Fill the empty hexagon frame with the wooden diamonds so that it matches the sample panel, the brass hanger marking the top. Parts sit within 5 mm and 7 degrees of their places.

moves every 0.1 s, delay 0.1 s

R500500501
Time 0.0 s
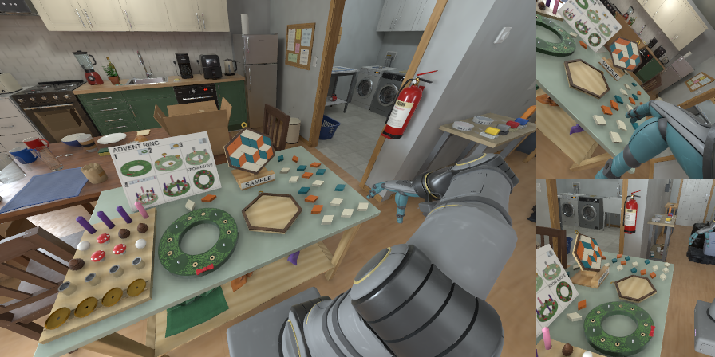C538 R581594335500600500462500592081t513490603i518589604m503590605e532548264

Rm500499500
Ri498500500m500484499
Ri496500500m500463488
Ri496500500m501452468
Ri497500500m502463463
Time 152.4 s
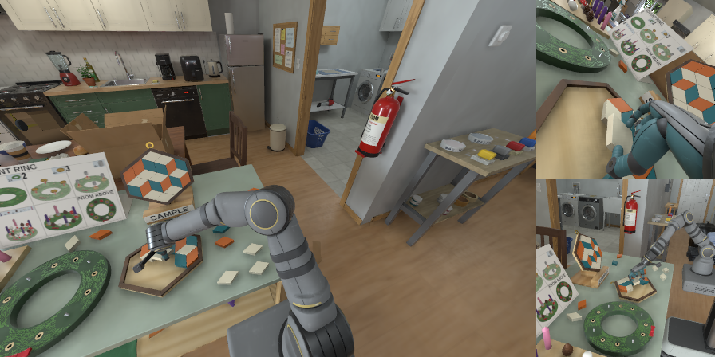C538 R405646329498600498423500564021t514516591i514561592m506537554e499567310

hold
hold
hold
hold
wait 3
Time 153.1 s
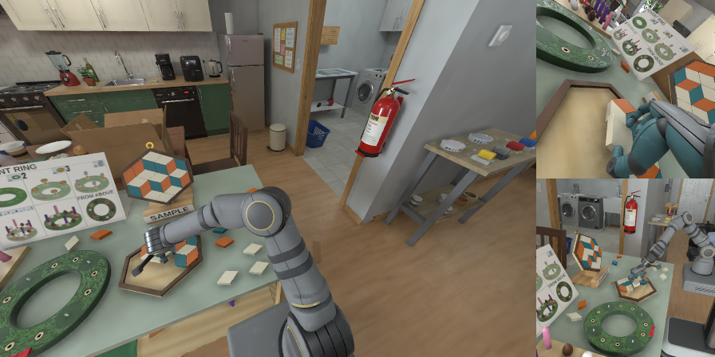C538 R403649328497600498423499564021t514516591i514561592m506537554e497568310

R500503501500501500500
R500508501501501500500
R500512501
R501512502
R501508503
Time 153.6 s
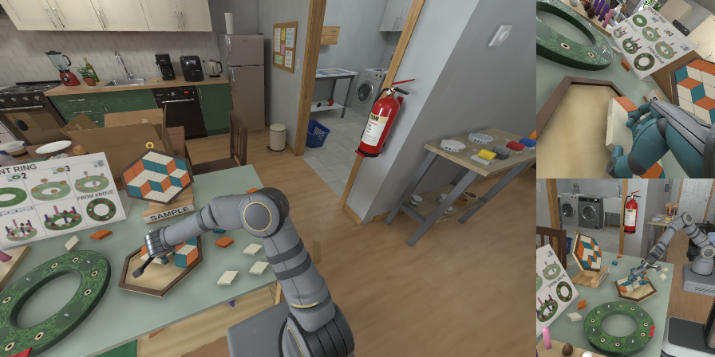C538 R403651328497600499424499564021t514516591i514561592m506537554e496568310

R502504504
R501501504
R501500504
R501500503
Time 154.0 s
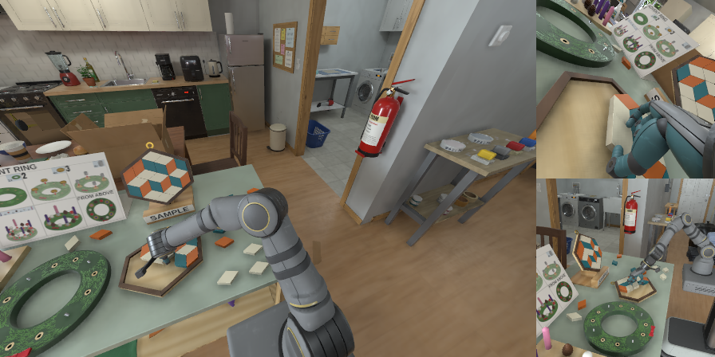C538 R403653329497600499424499565021t514516591i514561592m506537554e496569310

hold
hold
hold
Rt500502499i500496499
Rt500501500i500499500
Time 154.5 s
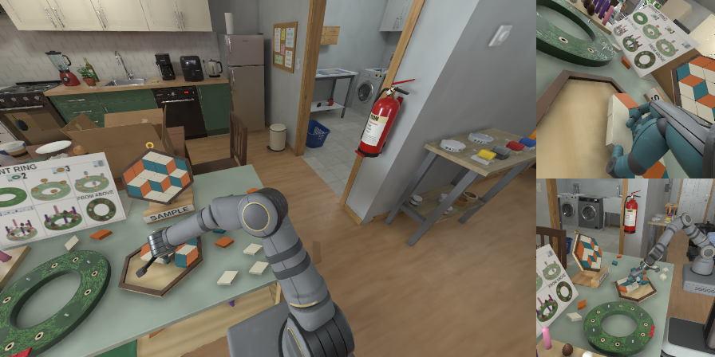C538 R403653330497600499424499565021t514516591i514561592m506537554e496569311

Rt500499500i500501500
Rt500498500
Rt500497500i500503500
R501497501t499497500i499505500m500499504
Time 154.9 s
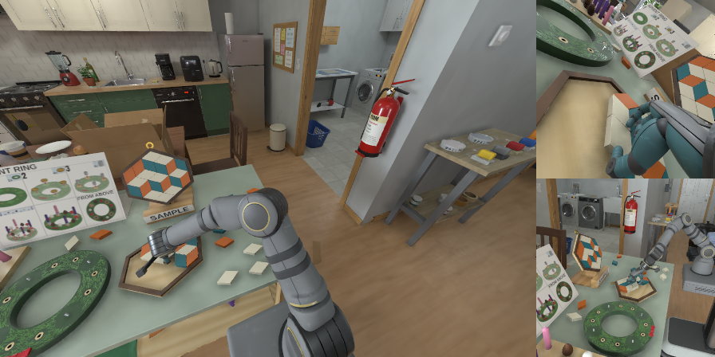C538 R403653330497600499424499565023t514514591i514562592m506537554e496569311

R503489503500502500500m500500505
R508481509500504500500m500500505
R521481524500510500500m500500504
R534488540500515500500m500500503
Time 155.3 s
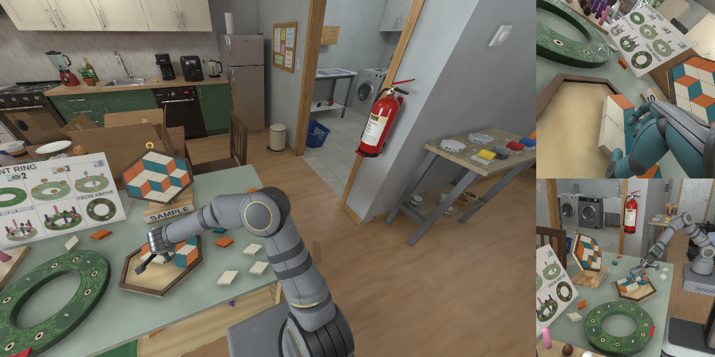C538 R404650330497600499425499566027t513512591i513566592m506537559e497568310

R544495551499520499500e522491502
R547499556499522499500e521494504
R548500556499522499500e519497505
R548500557500522499500m500500501e516498504
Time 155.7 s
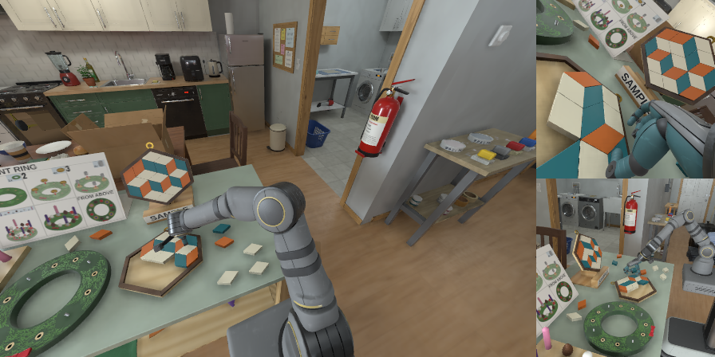C538 R416647345498600499439500579027t513512591i513567592m506537562e504565310

R548500557500522499500e514499505
R548500557500523499500e512501506
R548500556500523499500e511504508
R548499556500522499500e510507510
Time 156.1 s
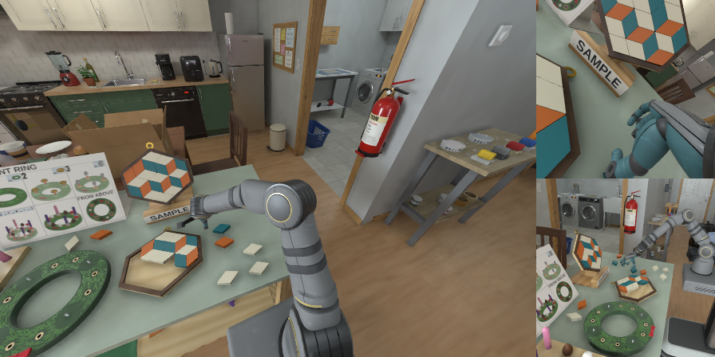C538 R434648366498600499465501594027t513512591i513567592m506537562e509564312

R548500556500522499500e509509512
R548499557501522499500e508511514
R548500557501523499500
R548500557501523499500
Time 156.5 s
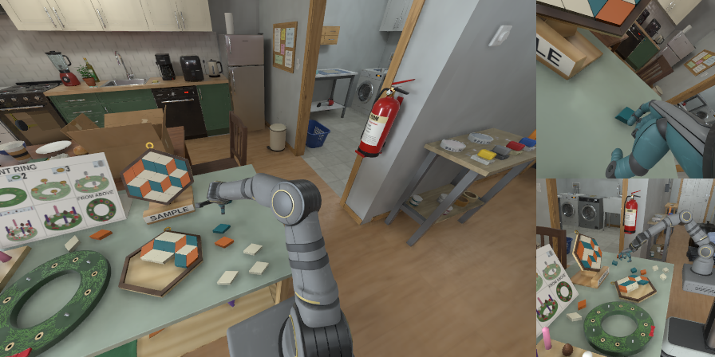C538 R450648385499600499490501600027t513512591i513567592m506537562e512567316

R547500556500522500500
R547500556500522500500
R546499554500521500500
R544501551501521499500
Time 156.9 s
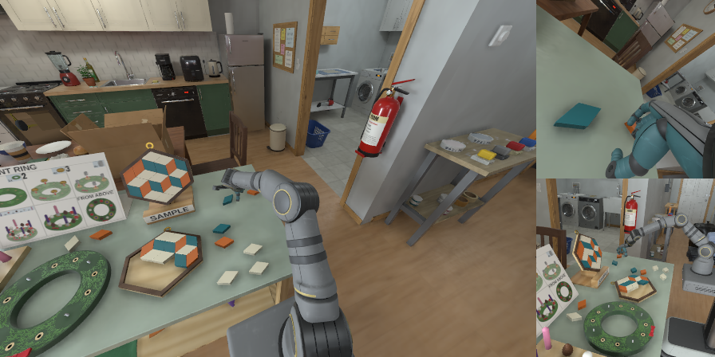C538 R466648404499600499517501599027t513512591i513567592m506537562e513573321

R538506544501517499500
R529513534501514499500
R517517521
R508517510
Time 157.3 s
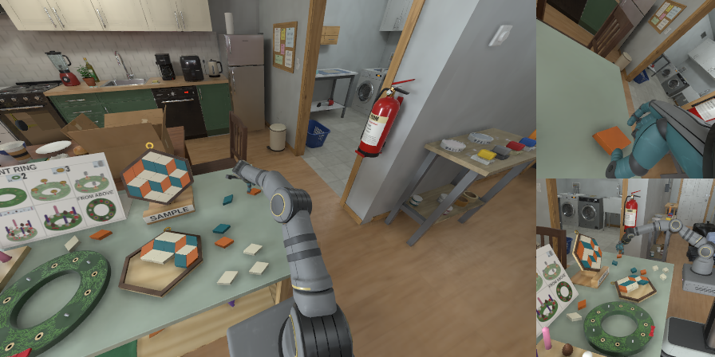C538 R478650419500600499536501593027t513512591i513567592m506537562e512584328

R502512503501501500500
hold
hold
hold
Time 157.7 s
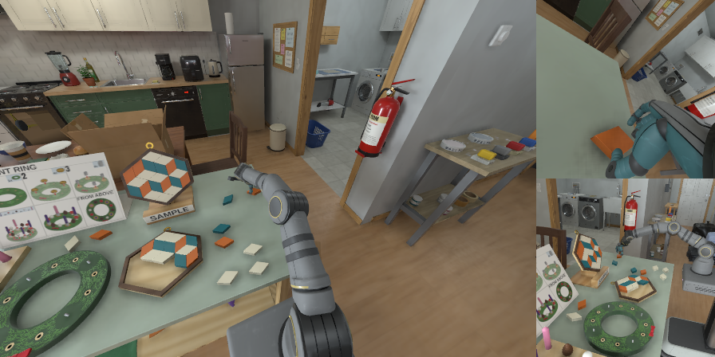C538 R479654420500600500537500593027t513512591i513567592m506537562e511588329

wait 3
R501502499
R501505497e503501502
R501508497
R501508498
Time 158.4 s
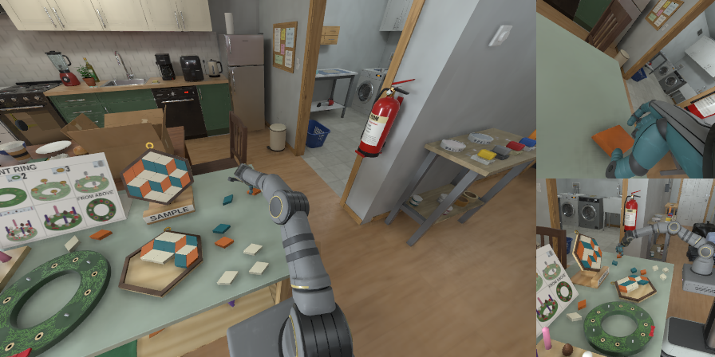C538 R479655420500600500537500593027t513512591i513567592m506537562e511587329

R500505500
hold
hold
hold
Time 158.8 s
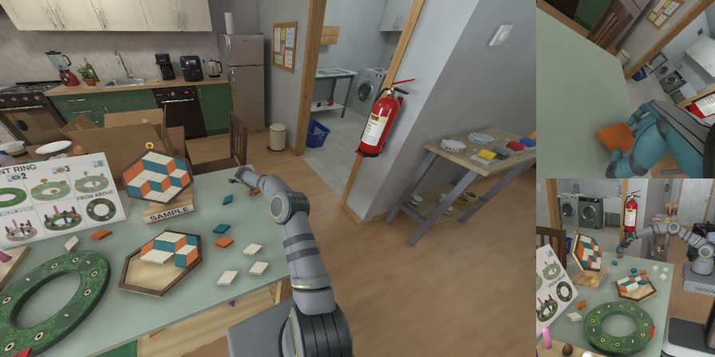C538 R479657419500600500537500593027t513512591i513567592m506537562e512588330

Rt500503500i500497500
Rt501505500i501495500
Ri501495500
Ri501495500
Ri500495500
Rt500498499i500498499
Rt499501499i500497498m500500498
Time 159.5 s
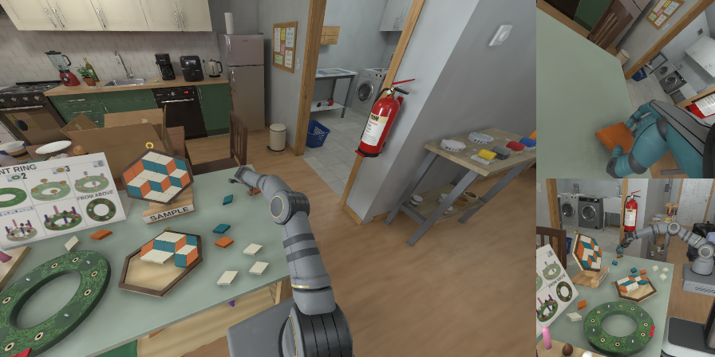C538 R479657419500600500537500593021t514515591i514561592m506537562e512588330

Rt500503499m500500497
R501498500t500505499i501496499
R501489500m500500497
R499479498m500500497
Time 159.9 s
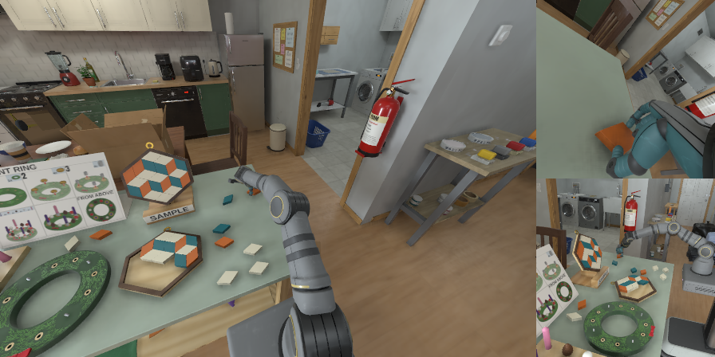C538 R479657419500600500537500593021t514515591i514561591m506537560e512588330

R492470488499496500500
R483468475499491500500m500500497
R473476460499485500500
R465487450500482500500
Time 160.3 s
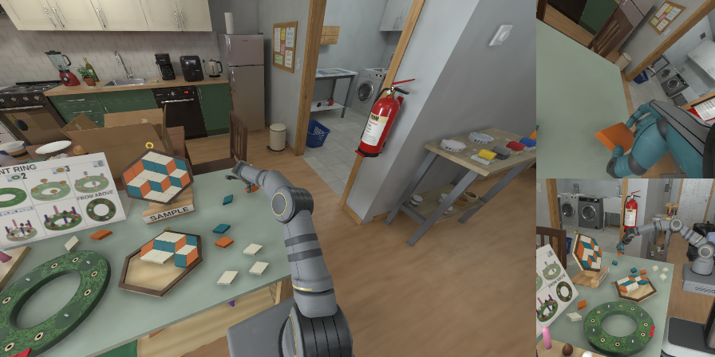C538 R476648415500600500532500595021t514516591i514561592m506537556e513582327

R462496444499480501500i500494498m500501498e506467477
R460499443499479501500e505472478
R460499443499479501500e504476479
R460500443499478501500
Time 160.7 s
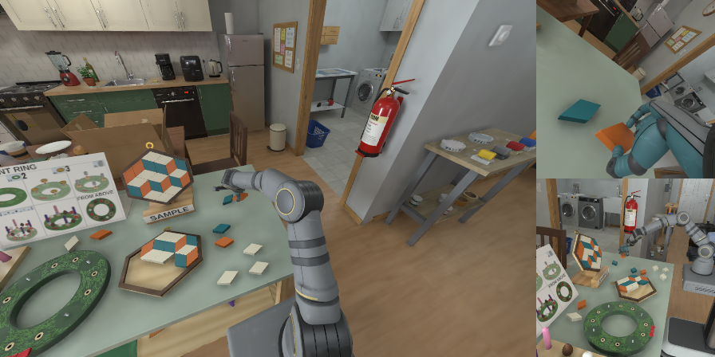C538 R463646396499600499509501600021t514516591i514561592m506538554e515570319

R460500443499479501500
R461500443499479501500
R460499443499479501500
R460499443499478501500
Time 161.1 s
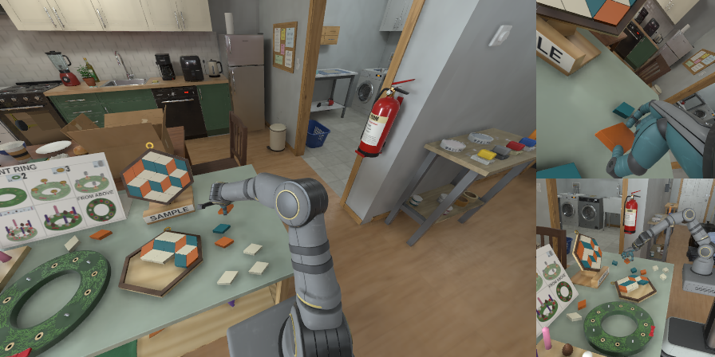C538 R450646377499600499485501599021t514516591i514561592m506538554e514563312

R461499444500479501500e495492487
R461500444500479501500
R461500444500479501500
R460499444499479501500
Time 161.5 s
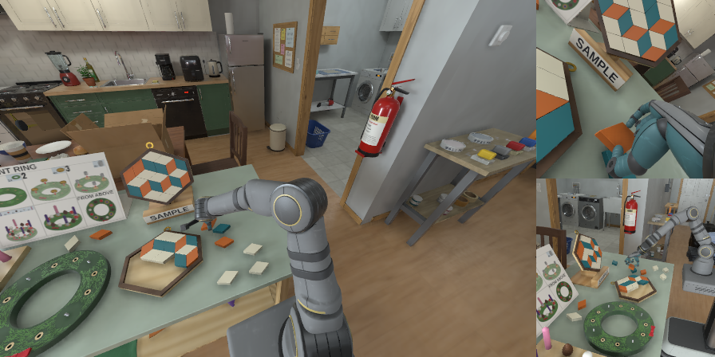C538 R436646358498600499461500592021t514516591i514561592m506538554e512560307

R460499443499479501500
R461500444499479501500
R462500446500479501500
R465500449500481501500e487505502
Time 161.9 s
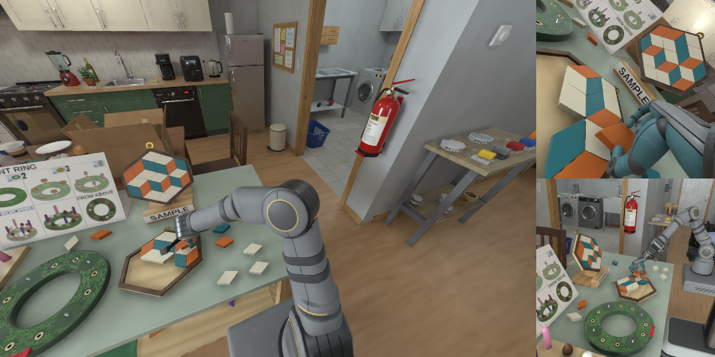C538 R423645339498600498439500580021t514516591i514561592m506538554e508559304

R469500455500483501500
R475501463500486501500
R483506475499491501500
R491509486499495500500
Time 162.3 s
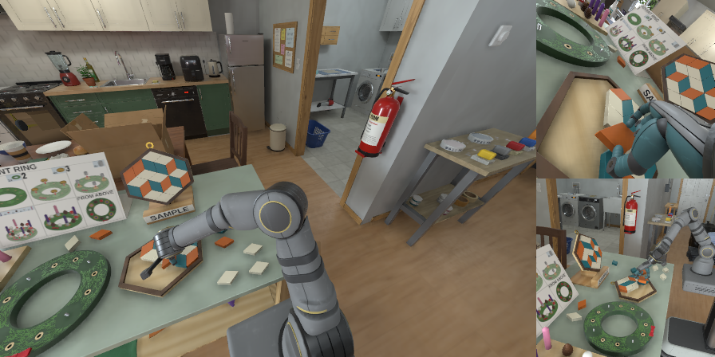C538 R413646325498600498426500568021t514516591i514561592m506538554e504560305

R497508495499498500500
hold
hold
R501500501
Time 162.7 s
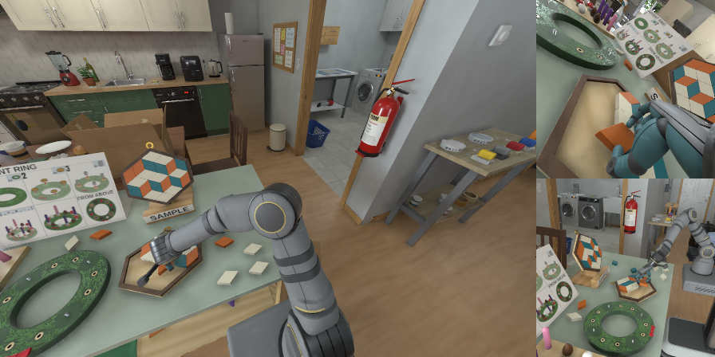C538 R411648321498600497423500564021t514516591i514561592m506538554e502562305

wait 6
R501499501
hold
hold
R500503501501500500500
R500507501
R500511501
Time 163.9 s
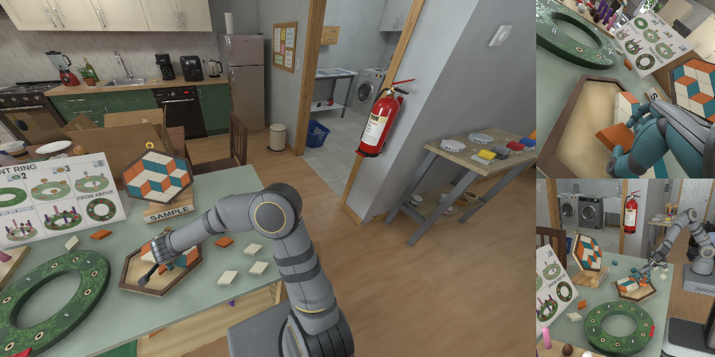C538 R411649322498600497423500564021t514516591i514561592m506538554e502562306

R500512502
R501509503500500501500
R501505505
R501501504
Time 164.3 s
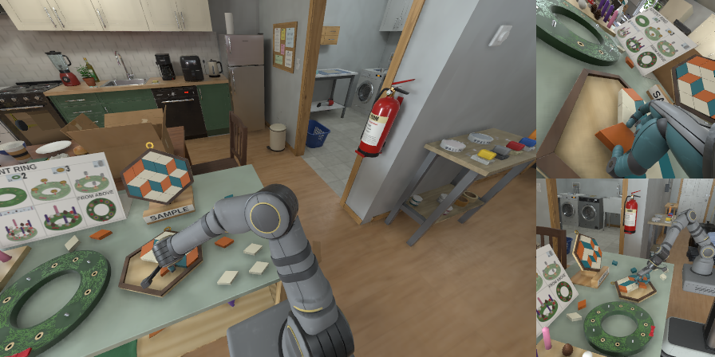C538 R411653322497600498423499564021t514516591i514561592m506538554e500563306

R501500504
hold
hold
hold
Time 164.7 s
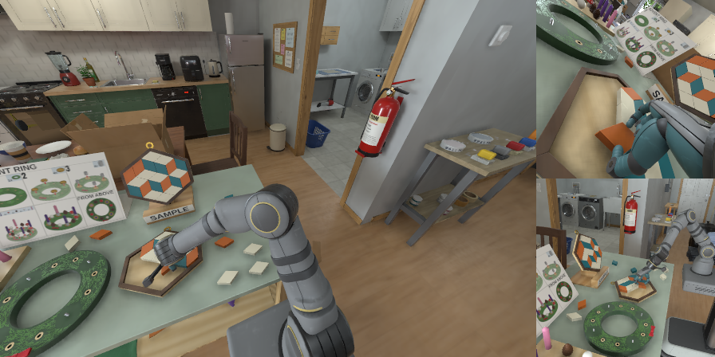C538 R411653323497600498423499564021t514516591i514561592m506538554e500563307

Rt499502499i501496499
Rt500501500i500499500
Rt500499500i500501500
Rt500498500
R501499500t500497500i500503500
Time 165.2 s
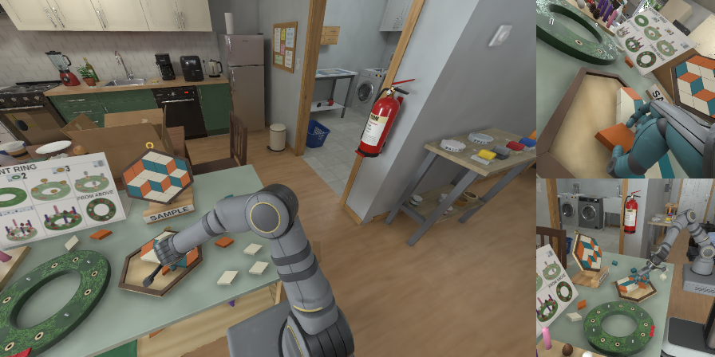C538 R411653323497600498423499564022t513515591i514562592m506538554e500563307

R501497501t499496500i499505500m500499503
R503489504t500498500m500499505
R505482510500501500500m500499506
R513482527500503500500m500500505
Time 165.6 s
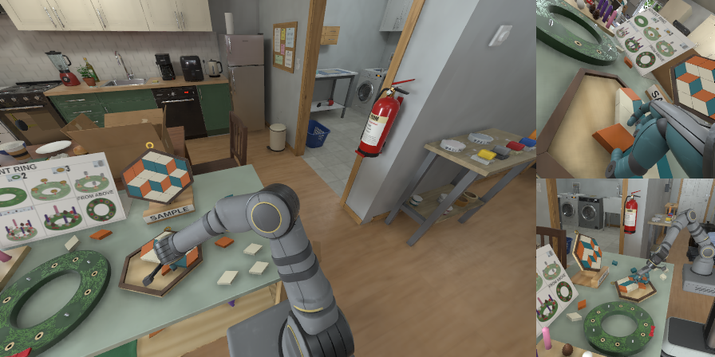C538 R411651324497600498423499564027t513512591i513566592m506537557e501563306

R520489544500506499500
R527495559500508499500m500500502
R529498564500509499500
R530499566501509499500e518509519
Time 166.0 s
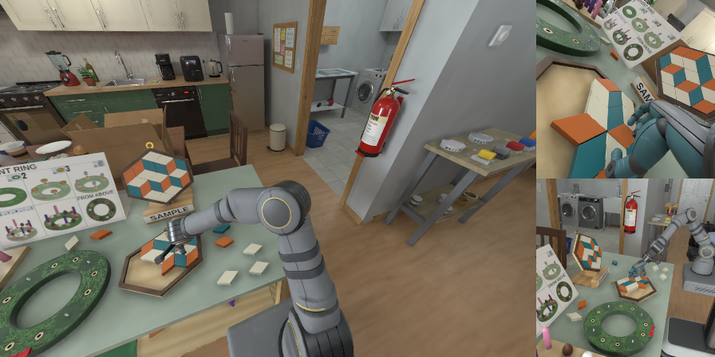C538 R418648338498600498428500569027t513512591i513567592m506537562e506562308

R530500566501508499500
R530500566501508499500
R530500565500508499500
R530499565500509499500
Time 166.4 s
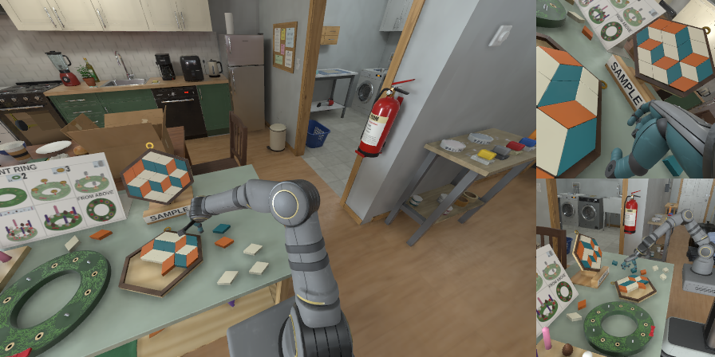C538 R427648360499600499435500576027t513512591i513567592m506537562e512566314

R530500565501509499500
R530499566501509500500
R530500565501509500500
R529499563501508500500e507528520
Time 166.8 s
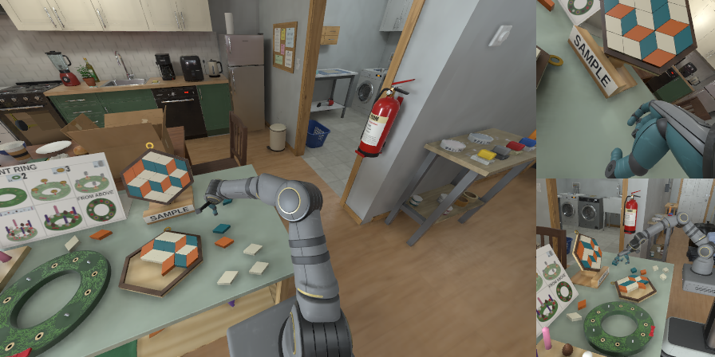C538 R436648379500600499442500581027t513512591i513567592m506537562e515572321

R527501559501508499500e504529518
R523506549501506499500
R518513537501505499500
R511517522501503500500
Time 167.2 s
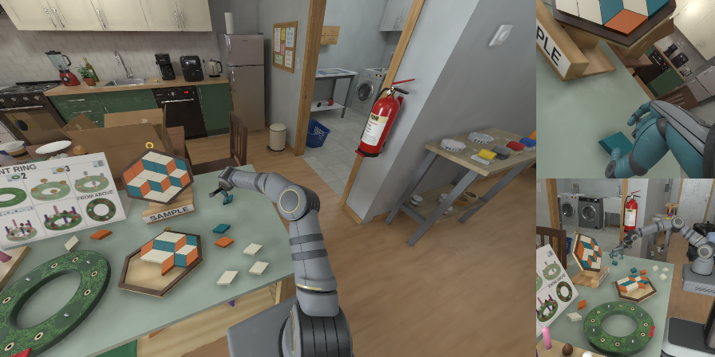C538 R446648401500600499450501587027t513512591i513567592m506537562e517581327

R505517511
R501511504
R500506501
hold
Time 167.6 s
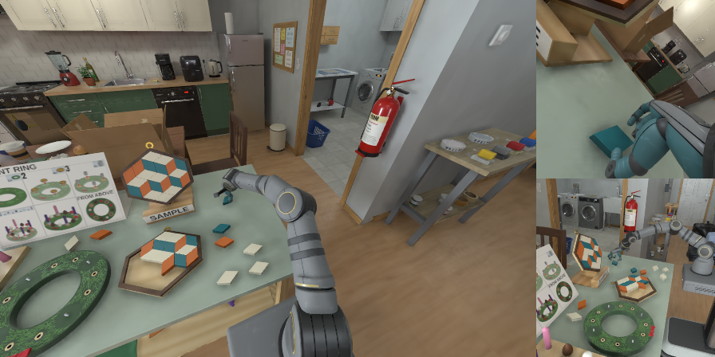C538 R448654405500600500452500588027t513512591i513567592m506537562e516586329

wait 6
R500500499
hold
hold
hold
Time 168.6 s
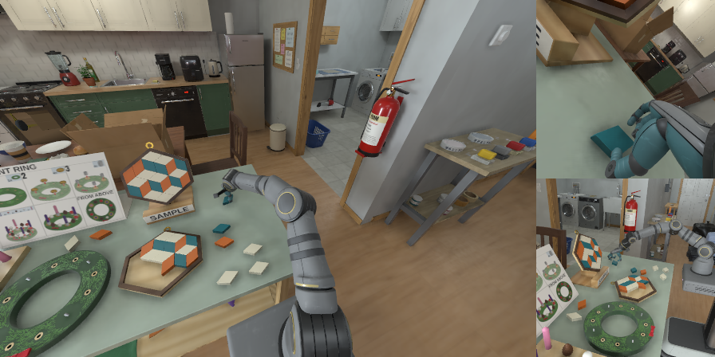C538 R448654405500600500452500588027t513512591i513567592m506537562e516586329

R501503499
R502506498499500500500
R502508498
R501508499
hold
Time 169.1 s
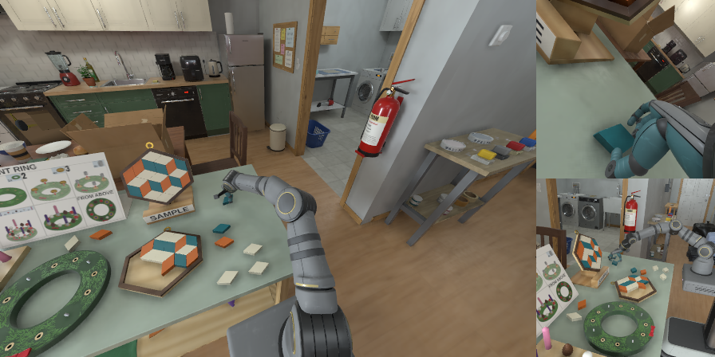C538 R448656405500600500452500587027t513512591i513567592m506537562e516586330

R500503500
hold
hold
hold
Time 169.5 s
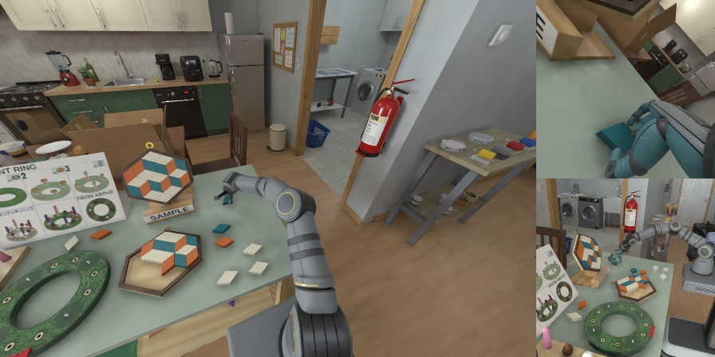C538 R448657405500600499452500588027t513512591i513567592m506537562e516587330

Rt500503500i500497500
Rt500505500i501495500
Ri501495500
Ri501495500
Rt500499500i500499500
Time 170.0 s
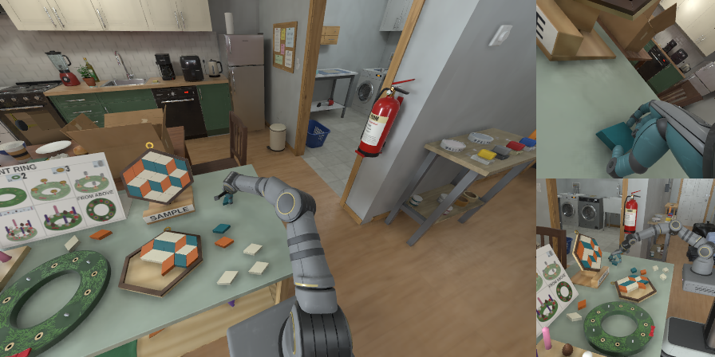C538 R448657405500600500452500588021t513516591i514562592m506537562e516587330

Rt500499499i500497499
R501498500t500502499i500496498m500500497
R501489500
R500478498t500504499i500496499
R494469489500495500500t500504499m500500497
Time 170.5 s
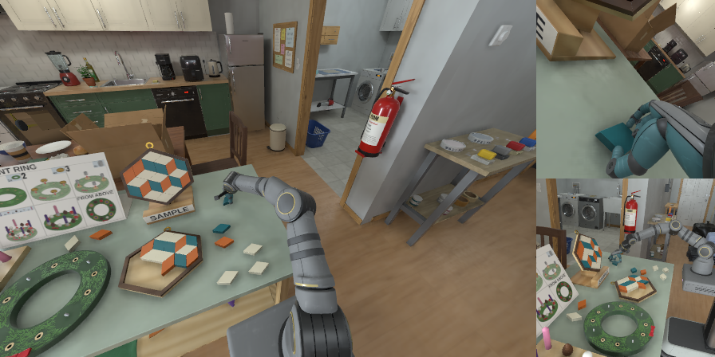C538 R448657404500600499452501588021t513515591i514561591m506537560e516587330

R488467477500489500500t500504499i501495499
R481475464500483500500m500500497
R477486456499479500500m500500497e512488494
R474496451499477500500e511493497
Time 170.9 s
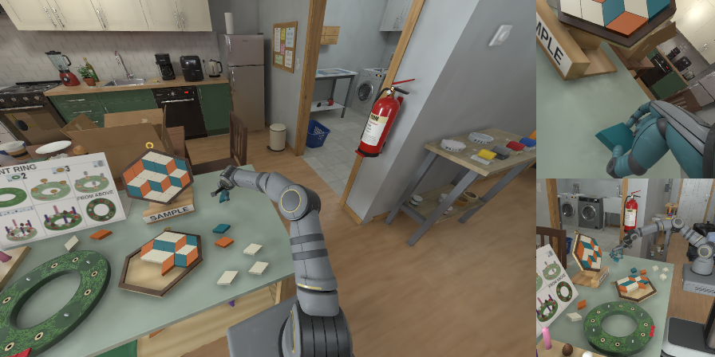C538 R445646399500600500443500582021t513516591i514561592m506537557e518581327

R473499450499476500500e509497499
R473500450499476500500e507498499
R473500450499476500500e504501500
R474500450499477501500e503503502
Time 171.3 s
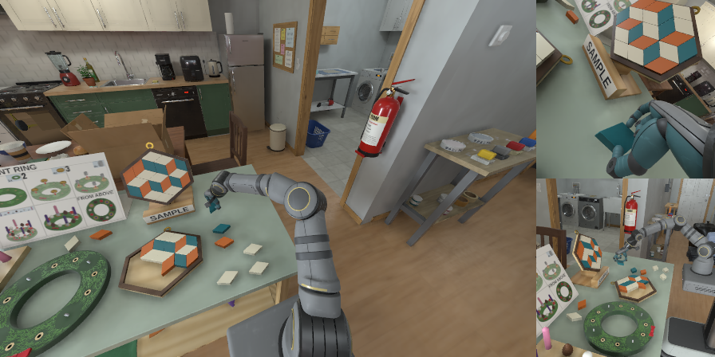C538 R436646382501600499423501564021t513516591i514561592m506537555e521579326

R474500450499477501500
R474499450499477501500
R473499450499476500500
R473500450499476500500
